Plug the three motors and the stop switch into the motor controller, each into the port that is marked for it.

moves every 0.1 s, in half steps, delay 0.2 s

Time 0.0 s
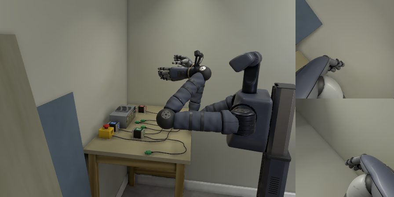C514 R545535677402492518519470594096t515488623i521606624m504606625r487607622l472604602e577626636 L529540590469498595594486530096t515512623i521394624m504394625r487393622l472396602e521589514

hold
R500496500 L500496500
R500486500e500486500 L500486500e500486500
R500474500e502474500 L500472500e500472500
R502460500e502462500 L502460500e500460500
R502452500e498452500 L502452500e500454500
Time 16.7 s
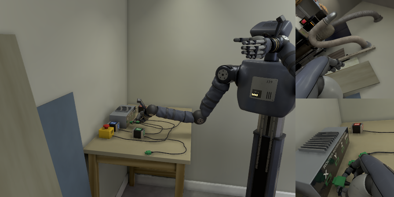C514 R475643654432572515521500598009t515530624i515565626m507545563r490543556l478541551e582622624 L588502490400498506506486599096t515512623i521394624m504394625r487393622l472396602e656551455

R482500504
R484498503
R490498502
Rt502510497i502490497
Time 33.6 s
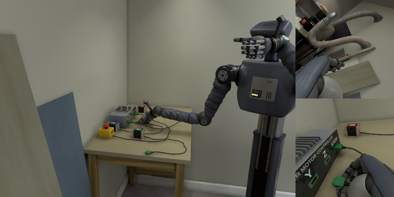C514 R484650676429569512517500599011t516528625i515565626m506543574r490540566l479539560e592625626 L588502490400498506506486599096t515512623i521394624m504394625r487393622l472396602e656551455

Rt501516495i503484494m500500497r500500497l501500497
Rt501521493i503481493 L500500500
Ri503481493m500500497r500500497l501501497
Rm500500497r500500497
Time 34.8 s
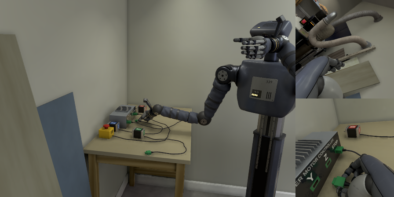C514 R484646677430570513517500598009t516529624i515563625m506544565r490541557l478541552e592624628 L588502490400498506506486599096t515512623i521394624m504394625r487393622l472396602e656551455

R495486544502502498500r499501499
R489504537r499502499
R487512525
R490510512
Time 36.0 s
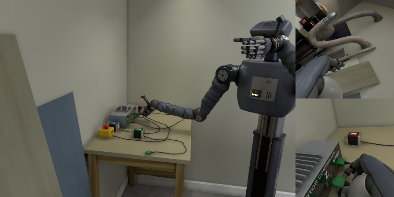C514 R480643687432572515520499598010t515529624i515564625m506545563r490543556l478542551e585620632 L588502490400498506506486599096t515512623i521394624m504394625r487393622l472396602e656551455

R482498504
R488498502
Rt502510498i501490497
Rt504512497i502488496
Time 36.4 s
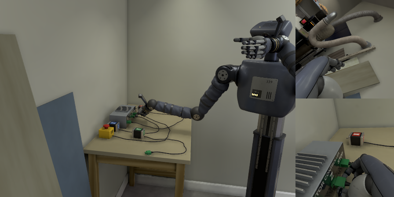C514 R477643688433572515520498598010t514529624i515564625m506545563r490543556l478542551e582618633 L588502490400498506506486599096t515512623i521394624m504394625r487393622l472396602e656551455

Rt504514496i502486495
R494500499500502500500t504519494i503481494
R489500496500508500500t505530488i505471488m500500501r500500501
R484500491500516500500t507539481i508462480
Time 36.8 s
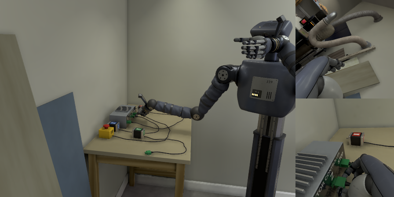C514 R477643688433573515521498598009t514530624i515563625m506545563r490543556l478542551e581618632 L588502490400498506506486599096t515512623i521394624m504394625r487393622l472396602e656551455

R478502490500516502500t507538482
R472502492500512502500t507535483i507462480m500500499
R471502496t507534484i507463481r500500499
R469502500t507531486i507464482
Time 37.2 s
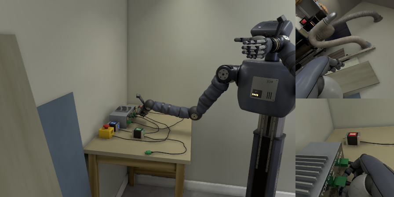C514 R476643687435573523531498595007t514533623i515565625m506545563r490543556l478542551e576617629 L589502490400498506506486599096t515512623i521394624m504394625r487393622l472396602e656551455

R471500498t506529487i507464483
Rt507528488 L492502500
R473502497500498502500
R475502497
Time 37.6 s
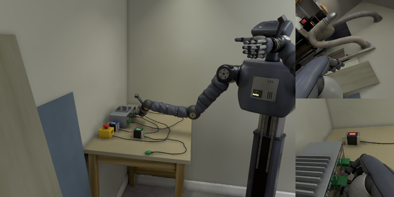C514 R474643687436573523532498595006t510535622i515567626m507545563r490543556l478542551e574616629 L589502490400497506506486599096t515512623i521394624m504394625r487393622l472396602e656551455

hold
hold
R489500498500498502500t506521492i505470489
R502500502500500500500t502507498i501489498e512504508
R500498502t499499500i499501500
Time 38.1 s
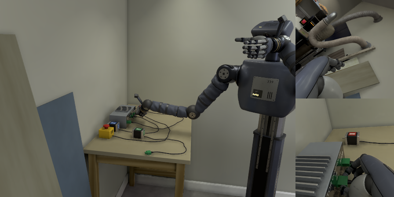C514 R474643687436573524533498594006t510535622i515567626m506545563r490543556l478542551e573615628 L589502490400497506506486599096t515512623i521394624m504394625r487393622l472396602e656551455

R500494500
R511490492t499498500i499502500
R521480485t500496500i499502499 L500500502
R534474465500498500500t501489501i499505499m500499503r500499502l500499501
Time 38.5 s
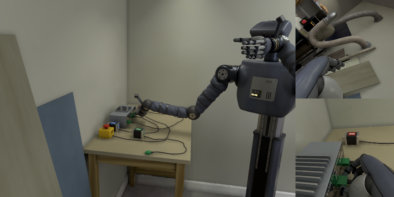C514 R475642686436573524533498594009t510534622i516571626m506545563r490543556l478542551e575617629 L588502490400498506506486599096t515512623i521394624m504394625r487393622l472396602e656551455

R543472442500494500500t503488502i500505499m500499507r500497503l501498505
R545474423500488500500t503490502i500503500m500498507r500498506l500499503 L502500498
R545478411500480500500t503495501i500499500m500500506r500499504l501498504e563532479
R544484405500474500500i500498500m500500505l501498503e568528484
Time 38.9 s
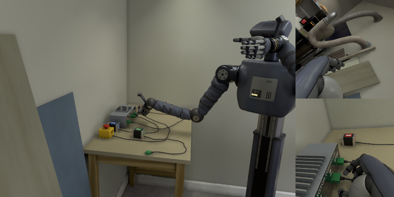C514 R482637677435573522530498595022t512523624i515577626m506543568r490541559l478540554e584622624 L587502490400498506506486599096t515512623i521394624m504394625r487393622l472396602e656551455

R541488402498472500500t501499500r500500502l501499503e566524482 L502498500
R537492401498472500500t501499500r500500502e561518481
R534494399498472502500r500500502l500500502e560512502
R532494399498470502500r500500502e557500539
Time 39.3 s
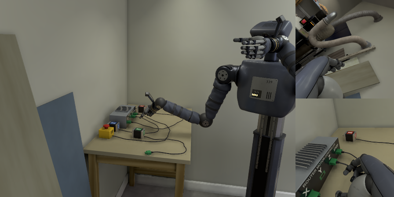C514 R491633657432573509513499599025t514520624i515575626m506543573r490540563l479539557e598628621 L588502490400498506506487599096t515512623i521394624m504394625r487393622l472396602e656551455

R533498401498470500500r500500502e549494547
R533500401498472500500r500500502e539490543
R532502399498472500500e532492534 L500500502
R530502398500472500500e522494520
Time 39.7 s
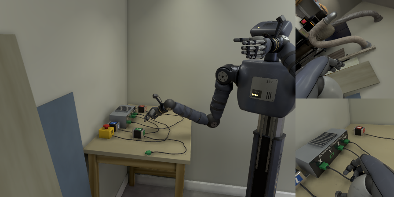C514 R498632635431572495492500600025t515519624i515575626m506543574r490540565l478539559e609627628 L588502490400498506506486599096t515512623i521394624m504394625r487393622l472396602e656551455

R528504398500476500500e508494519
R528504396498484500500e498500500
R526506397498490500500e493508475
R523504395e478508472 L500500500
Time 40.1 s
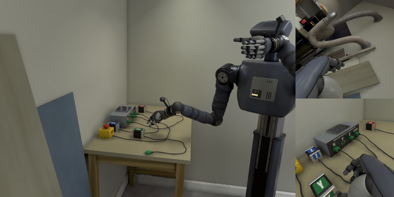C514 R504633616433572484476500597025t515519624i515575626m506543574r490540566l479539559e611626631 L588502490400498506506486599096t515512623i521394624m504394625r487393622l472396602e656551455

R525508395e474508464
R523510395e469508459
R523510395e466506454
R521512396e472508442
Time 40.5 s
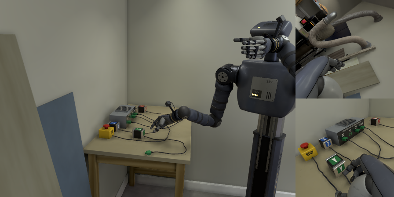C514 R510634590433572480472500596025t515519624i515575626m506543574r490540566l479539559e606628623 L588502490400498506506486599096t515512623i521394624m504394625r487393622l472396602e656551455

R518514398e484508430
R513516405e489506429
R508516419e491502438
R501518445
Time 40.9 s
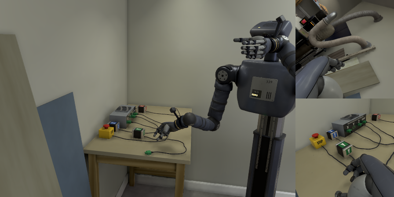C514 R514637569433572480472500596025t515519624i515575626m506543574r490540566l479539559e602630610 L588502490400498506506486599096t515512623i521394624m504394625r487393622l472396602e656551455

R495516466
R495510485
hold
hold
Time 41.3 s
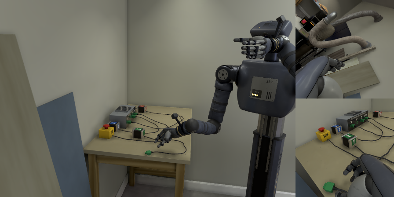C514 R514640558433572480472500596025t515519624i515575626m506543574r490540566l479539559e601630603 L588502490400498506506486599096t515512623i521394624m504394625r487393622l472396602e656551455

hold
hold
R489508498
R476520495i500499500
R463532489502500500500t501505499i501494499r500500499e460492502
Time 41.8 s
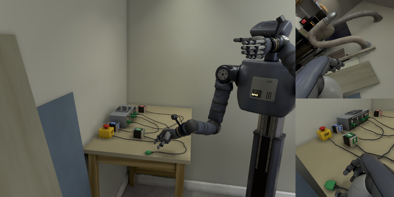C514 R514641557433572480471500596025t515519624i515575626m506543574r490540566l479539559e601630603 L588502490400498506506486599096t515512623i521394624m504394625r487393622l472396602e656551455

R459540488t500503500i500496500r500500499e450490506
R466536493t500503500i500496500e457490509
R483530497500500498500t501509499i501490498m500500498r500500498l500501498e469492510
R494516499t500500501i500501500m500500501r500500501l500500501e482494510
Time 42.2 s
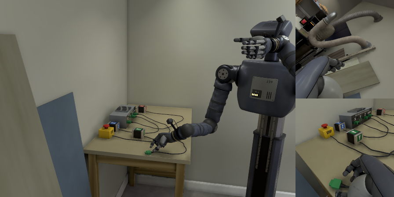C514 R506648555433572481472499596020t515522624i515571625m506543574r490540565l479539559e592628603 L588502490400498506506486599096t515512623i521394624m504394625r487393622l472396602e656551455

hold
Rt498495501i499505501
Rt498502500i499497500
Rt498505500i500490500
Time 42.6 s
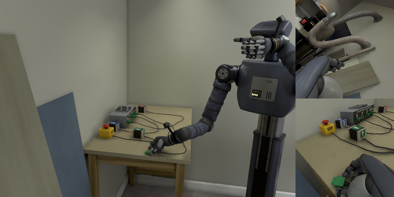C514 R505650555434572481472500596017t516525624i515570625m507543574r490540566l478539560e590627604 L588502490400498506506487599096t515512623i521394624m504394625r487393622l472396602e656551455

Rt499505500i500495500
Rt499505500i500494500
Rt499502499i500498499
Rt499508497i501490497m500500498r500500498l501501499
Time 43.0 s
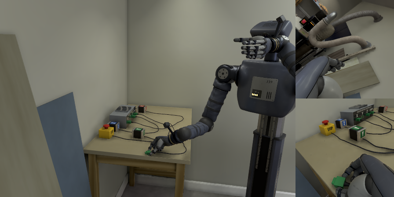C514 R505650555434572481472500596012t516527625i515565626m507543574r490540566l478539560e590627604 L588502490400498506506486599096t515512623i521394624m504394625r487393622l472396602e656551455

Rt500516495i502483494m500500497r500500497l501500497
Rt501520493i503480493m500500497r500500497l501500497
Rt501520494m500500497r500500497l501500497
Ri503482494m500500497r500500497l501501497
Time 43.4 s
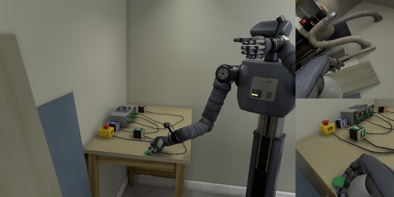C514 R505650555434572481472500596009t516529624i515562625m507543572r490540564l479539557e590627604 L588502490400498506506486599096t515512623i521394624m504394625r487393622l472396602e656551455

Rm500500497r500500497
Rm500500497r500500497l500500498
Rm500500497r500501497l500500498
R500500502
R505488503m500500497r500501498l500501498
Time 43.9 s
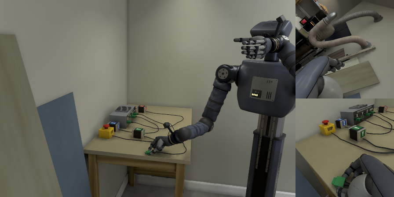C514 R505650555434572481472500596009t516529624i515562625m507543567r490540559l479540554e590627604 L588502490400498506506486599096t515512623i521394624m504394625r487393622l472396602e656551455

R508474509t500516496i502484495m500500497r500501498
R511458524t500510498i502490497
R513450544500502500500t500508498i501492498m500501498r499501499l500501499
R514450567500504500500r499501499e504498550
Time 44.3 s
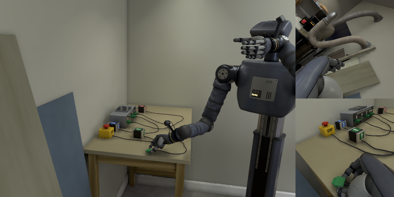C514 R506646557434573481472500596009t516529624i515563625m507543564r490541557l479540552e591627606 L588502490400498506506486599096t515512623i521394624m504394625r487393622l472396602e656551455

R511456585500508500500m500501499l500501499e507496562
R506464597500510502500r500501499e511494565
R504472599500512500500i502490497e517492562
R503480602500514500500i501491498e518490558
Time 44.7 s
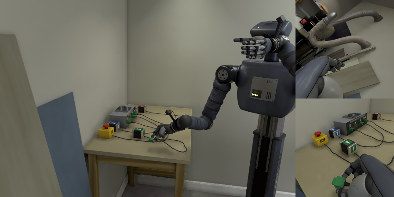C514 R508636574433572484476500597010t516529624i515563625m507545562r490542556l478542551e592627618 L588502490400498506506486599096t515512623i521394624m504394625r487393622l472396602e656551455

R499484602500516500500e518488556
R496488601500516500500e517488554
R494490601502516500500e519486551
R493494604502516500500e522486549
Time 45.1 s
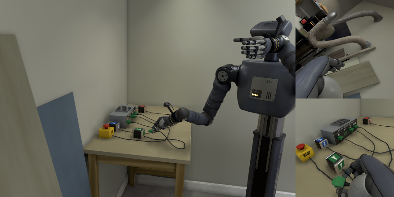C514 R508632596432572490487500599010t516529624i515563626m507545562r490543556l478542551e596624631 L588502490400498506506486599096t515512623i521394624m504394625r487393622l472396602e656551455

R491494604500514502500e521484545
R488498602500514502500e519484541
R484500601500516500500e515484536
R482504602502516500500e510484531
